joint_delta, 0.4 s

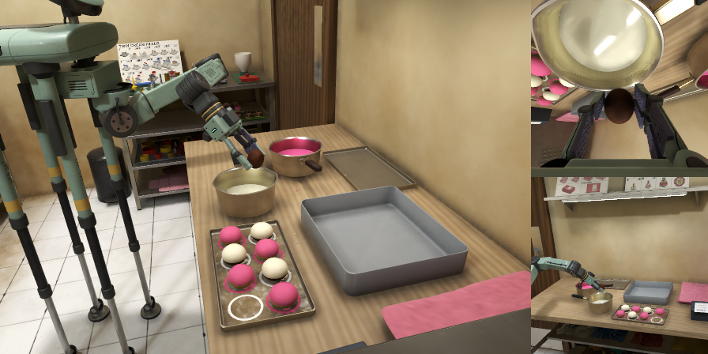R joints -32 108 76 124 -73 -80 -70, 687 -266 142, 60 -23 -76, 44 89 8, 47. Torso joints 594. Base. Camera 780 -1249 556, -5 90 -43, 100 3 -5

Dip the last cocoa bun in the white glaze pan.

R526491511510516485401499
